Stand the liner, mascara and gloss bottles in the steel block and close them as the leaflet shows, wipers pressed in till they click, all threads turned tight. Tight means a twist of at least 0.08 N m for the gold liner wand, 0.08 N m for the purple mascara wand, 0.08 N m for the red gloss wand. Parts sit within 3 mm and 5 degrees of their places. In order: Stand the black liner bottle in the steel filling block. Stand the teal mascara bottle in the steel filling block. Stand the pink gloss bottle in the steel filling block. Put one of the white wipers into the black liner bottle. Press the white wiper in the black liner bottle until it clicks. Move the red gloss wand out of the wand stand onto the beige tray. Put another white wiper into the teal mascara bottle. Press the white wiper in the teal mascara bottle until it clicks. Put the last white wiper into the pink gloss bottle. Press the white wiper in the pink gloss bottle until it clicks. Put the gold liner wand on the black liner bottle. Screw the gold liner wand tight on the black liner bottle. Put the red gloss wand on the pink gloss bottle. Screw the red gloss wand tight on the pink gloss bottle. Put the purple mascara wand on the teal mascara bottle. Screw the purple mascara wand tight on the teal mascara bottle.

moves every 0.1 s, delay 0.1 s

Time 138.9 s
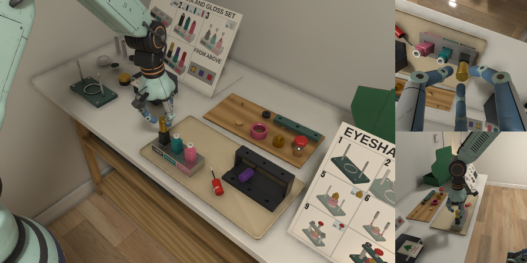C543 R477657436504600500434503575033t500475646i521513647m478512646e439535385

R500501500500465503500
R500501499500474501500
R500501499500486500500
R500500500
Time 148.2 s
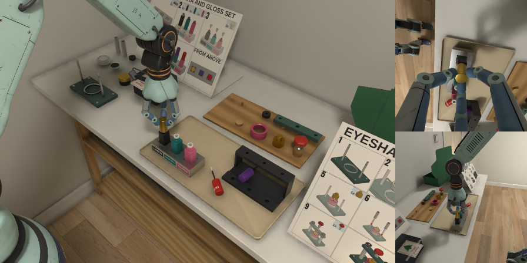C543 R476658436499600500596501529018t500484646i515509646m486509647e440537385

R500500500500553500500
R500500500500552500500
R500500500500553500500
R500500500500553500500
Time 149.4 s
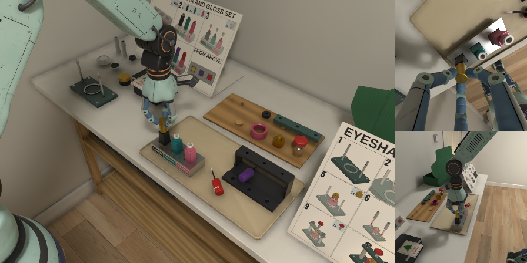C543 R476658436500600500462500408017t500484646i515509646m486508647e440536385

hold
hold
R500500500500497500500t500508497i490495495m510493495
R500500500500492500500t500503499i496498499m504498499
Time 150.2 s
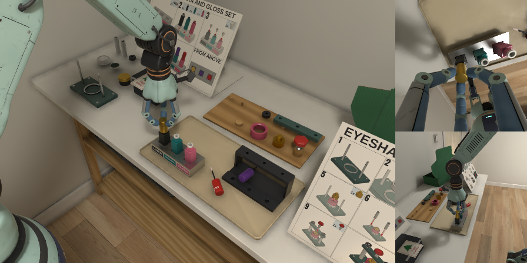C543 R476658436500600500517500401023t500480647i517511646m483510647e440536385

R500500500500448500500t500499500i501500500m498501500
R500500500500447500500t500499500
R500500500500447500500
R500500500500448500500
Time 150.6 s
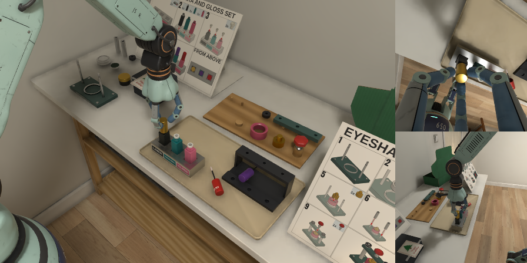C543 R476658436500600500583500444026t500479646i518511646m482510647e440536385

R500500500500447500500
R500500500500447500500
R500500500500447500500
R500500500500447501500
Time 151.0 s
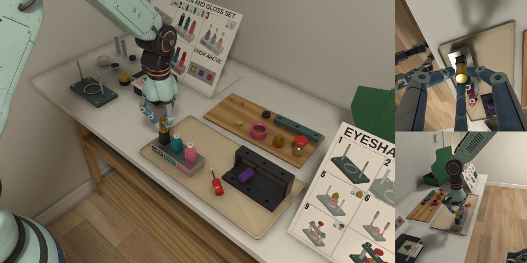C543 R476658436500600500598500519026t500479646i518511646m482510647e440536385

R500500500500446501500
R500500500500448500500
R500500500500448500500
R500500500500447500500
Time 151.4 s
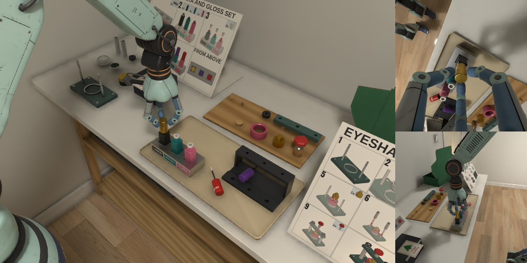C543 R476658436500600499553501585026t500479646i518511646m482510647e440537386

R500500500500447500500
R500500500500448500500
R500500500500447500500
R500500500500446500500
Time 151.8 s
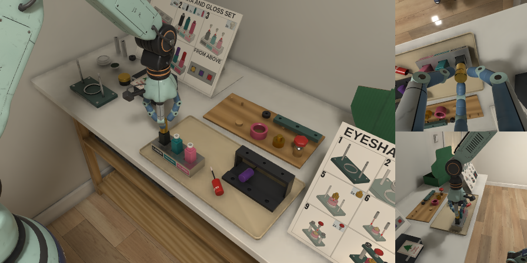C543 R476658436500600499476501597026t500479646i518511646m482510647e440537386

R500500500500447500500
R500500500500446500500
R500500500500447500500
R500500500500447500500
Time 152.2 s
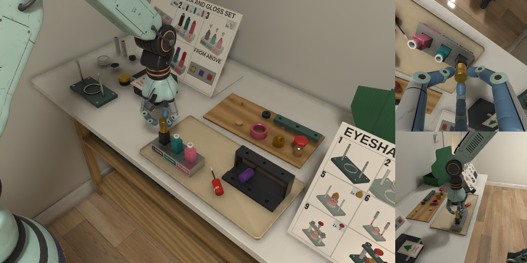C543 R476658436500600500413501549026t500479646i518511646m482510647e440536386

R500500500500448500500
R500500500500447500500
R500500500500446500500
R500500500500451500500
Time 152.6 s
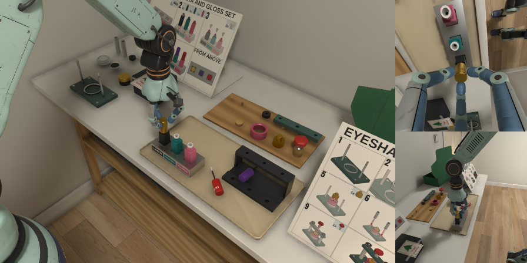C543 R476658436501600500404500472026t500479646i518511646m482510647e439536386

R500500500500469500500
hold
hold
R500500500500500500500
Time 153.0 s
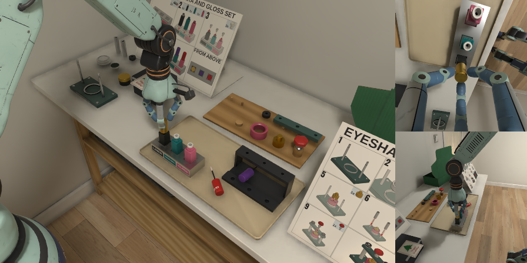C543 R476658436501600500415500447026t500479646i518511646m482510647e439536385

hold
R500500500500501500500t500504500i496497500m505497500
R500500500500506500500
R500500500500513500500t500504500i496497500m505497499
R500500500500529500500t500501500i499499499m502499499
R500500500500544500500t500504498i493497497m506496497
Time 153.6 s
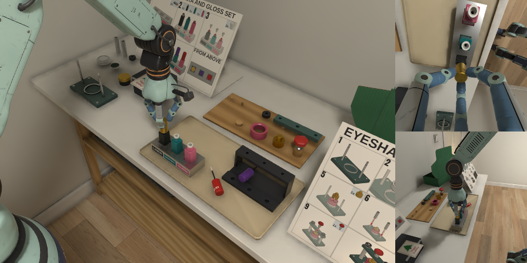C543 R476658436501600500408500461020t500481647i516509647m485509647e439536385

R500500500500551500500t500508496i488494494m511493494
R500500500500552500500t500511495i485493492m514491492
R500500500500552500500
R500500500500553500500
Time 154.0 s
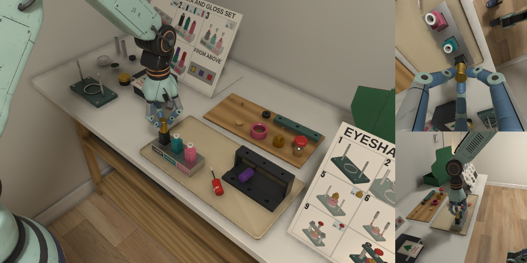C543 R476658436500600500406500535018t500482646i515508646m486508646e440536386

R500500500500552500500
R500500500500552500500m512492493
R500500500500552500500
R500500500500553500500
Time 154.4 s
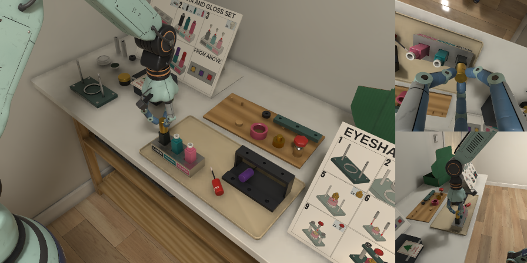C543 R476659436500600500460500592018t500482646i515508646m486508646e440537386

R500500500500552500500
R500500500500552501500
R500500500500552501500
R500500500500552500500
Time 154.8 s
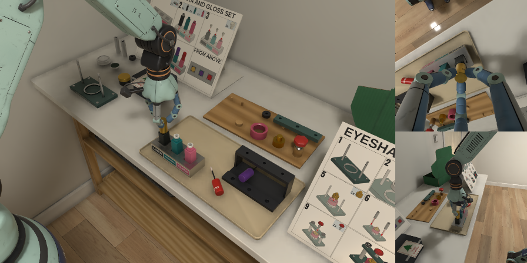C543 R476659436499600500536500593018t500482646i515508646m486508646e440537386

R500500500500553500500
R500500500500552500500
R500501500500552500500
R500501500500552500500
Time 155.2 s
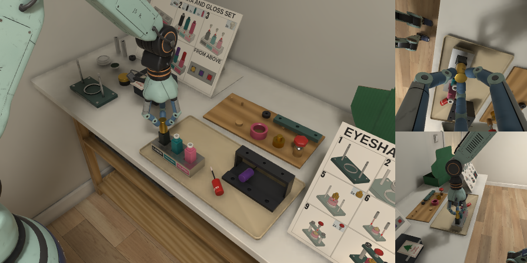C543 R476659436500600500592500539018t500482646i515508646m486508646e440537386

R500500500500553500500
R500500500500552500500
R499500500500553500500
R499500500500553500500
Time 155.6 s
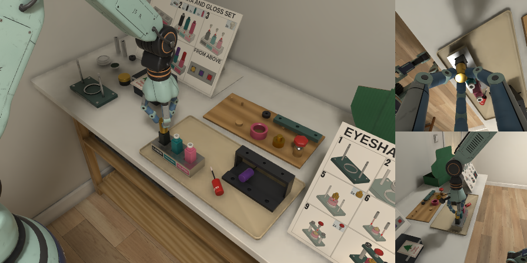C543 R476659436500600500592500462018t500482646i515508646m486508646e440537386

R500500500500553500500
R500500500500553500500i487494493m512491493
R500500500500553500500
R500500500500552500500
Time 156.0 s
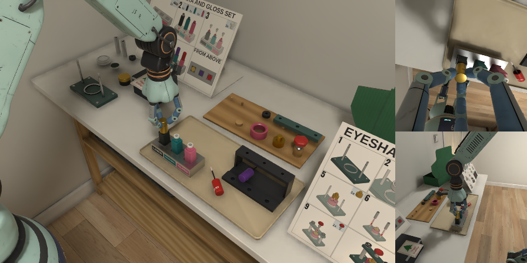C543 R476659436500600501537501407018t500482646i515508646m486508646e440537385

R500500500500552500500
R500500500500549500500
R500500500500530500500
R500500500500511500500
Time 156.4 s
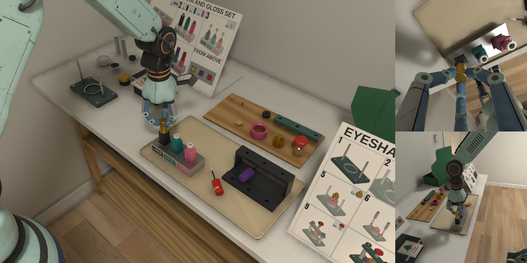C543 R476659436500600501466501406018t500482646i515508646m486508646e440536385

hold
hold
R500500500500497500500t500508496i490495495m509493495
R500500500500492500500t500503499i497498499m503498499
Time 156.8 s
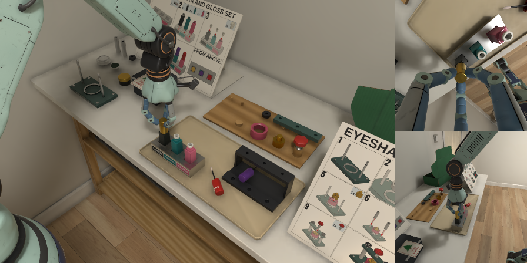C543 R476659436500600501463501407018t500482646i515508646m486508646e440536385

R500500500500475500500t500499500i501500500m499501500
R500500500500457500500t500497500i503501500m498502500
R500500500500448500500
R500500500500446500500
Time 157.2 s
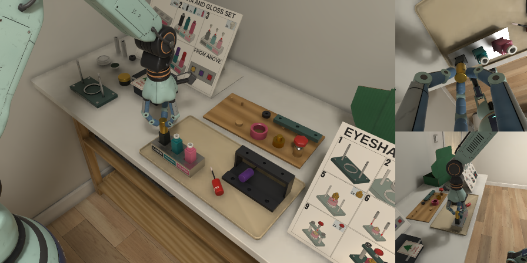C543 R476659436500600501507501400022t500480646i517509646m484509647e440537385

R500500500500446500500i501501500m498501500
R500500500500447500500
R500500500500446500500i501501500
R500500500500447500500
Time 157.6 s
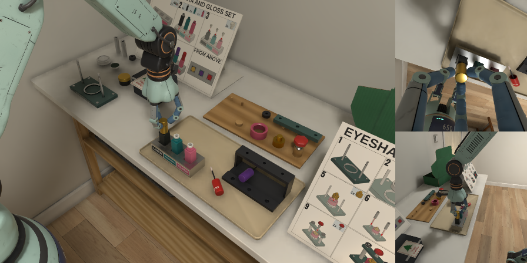C543 R476659436500600500577500437025t500479646i518510646m482510647e440537386

R500500500500446500500
R500500500500447500500
R500501500500448501500
R500501500500447501500
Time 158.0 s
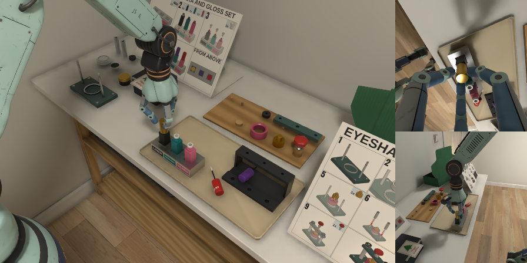C543 R476659436500600500599500513026t500479646i518510646m482510647e440537386

R500500500500447500500
R500499500500447500500
R500500500500447500500
R500500500501447500500
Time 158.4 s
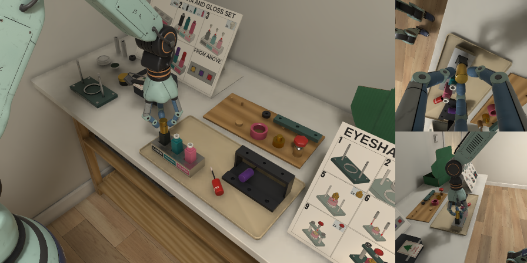C543 R476659436499600499560501580026t500479646i518510646m482510647e440537386

R500500500500447500500
R500500500500447500500
R500500500500448500500
R500500500500447500500
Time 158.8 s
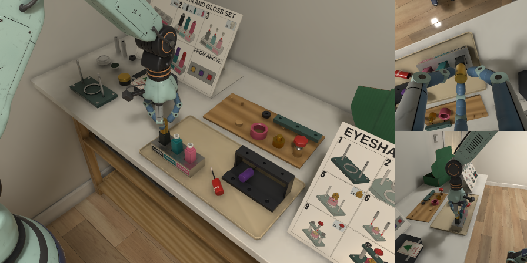C543 R476659436500600500483500599026t500479646i518511646m482510647e440537386

R500500500500447500500
R500500500500446500500
R500500500500447500500
R500500500500447500500
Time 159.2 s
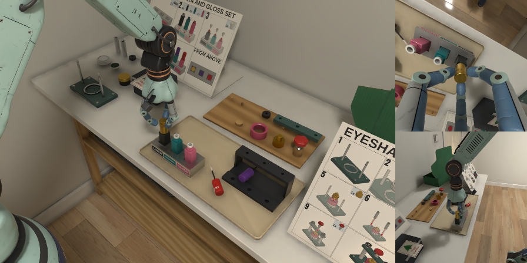C543 R476659436500600499418500557026t500479646i518510646m482510647e440537386

R500500500500447500500
R500500500501448500500
R500500500501447500500
R500500500500450500500
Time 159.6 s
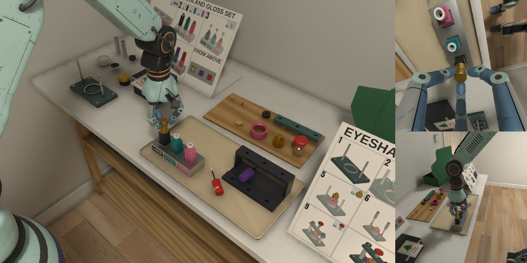C543 R476659436500600500402500480026t500479646i518510646m482510647e440537386

R500500500500469500500
R500500500500489500500
hold
hold
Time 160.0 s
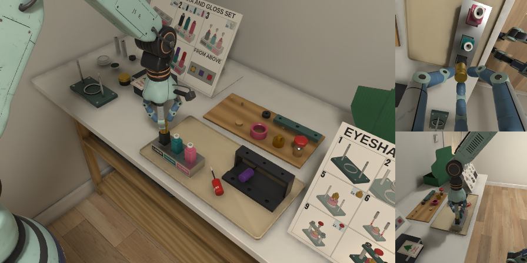C543 R476659436500600500417500445026t500479646i518510646m482510647e440537386

R500500500500506500500t500504500i496498500m505498500
R500500500500515500500
R500500500500530500500t500504500m505497500
R500500500500545500500t500499500i499500500m501499499
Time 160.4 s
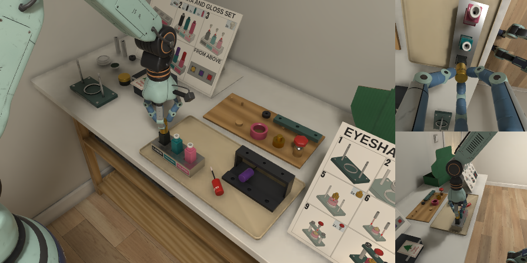C543 R476659436500600500409500459021t500482646i517509647m485509647e440537386

R500501500500552500500t500504498i494497497m506496496
R500501500500553500500t500508496i489494494m511493494
R500500500499553500500t500511495i486493493m512491493
R500500500499554500500
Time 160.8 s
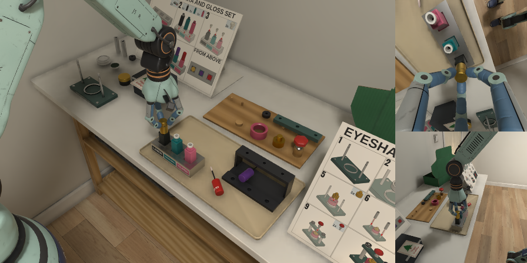C543 R476659436500600500406500535018t500482646i515508646m487509646e440537386

R500500500500553500500
R500500500500553500500i488493494
R500500500500553500500
R500500500500554500500
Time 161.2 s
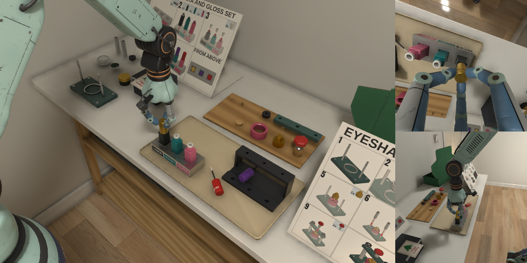C543 R476659436500600499460501592018t500482646i515508646m487508646e440537386

R500500500500553500500
R500500500500553500500
R500500500500552500500
R500500500500553500500
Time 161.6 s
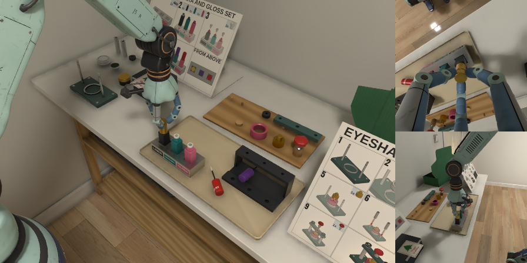C543 R476659436500600500537500593018t500482646i515508646m487508646e440537386

R500500500500554500500
R500500500500553500500
R500500500500552500500
R500500500500553500500
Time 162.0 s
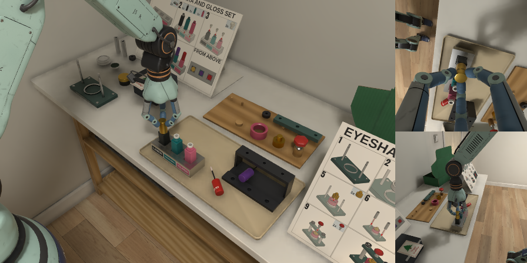C543 R476659436500600500593500537018t500482646i515508646m487508646e440537386

R500500500500553500500
R500500500500552500500
R500500500500543500500
R500500500500534500500t500511495m510491494
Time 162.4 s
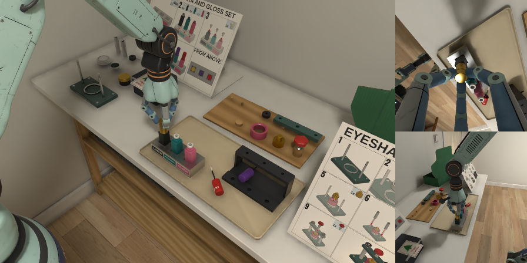C543 R476659436500600500592500461018t500482646i516507646m487508646e440537386

R500500500500530500500
R500500500500530500500
R500500500500530500500i485496493m507489495
R500500500500529500500
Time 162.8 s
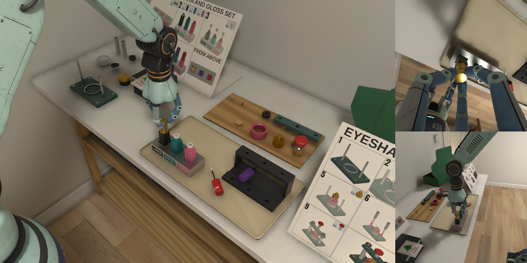C543 R476659436500600500565500424018t500482646i517505646m489510646e440537386

R500500500500497500500i484498493m506487495
hold
Ri485498493m506486494
hold
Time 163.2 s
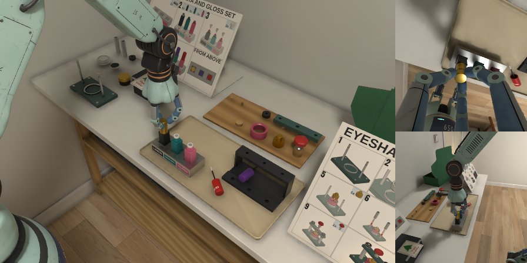C543 R476659436500600500563500422018t500482646i516506646m487509646e440537386

R500500500500501500500
Rt500509496i489497495m507489494
Rt500504498i495499498m503495498
Rt500499500i501500500m499500500
Rt500497500i502502500m498501500
Rt500496500i504503500m496502500
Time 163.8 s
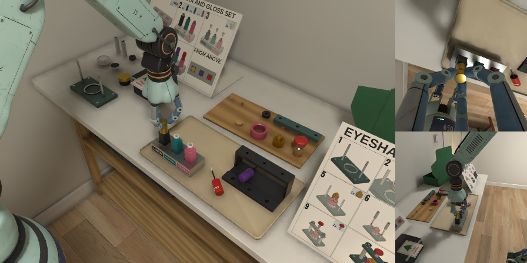C543 R476659436500600500562500422021t500481646i517506646m486510646e440537386

Rt500496500
Rt500498500i502502500m495502500
Ri501502500m496501500
R500499500t500499500i501502500
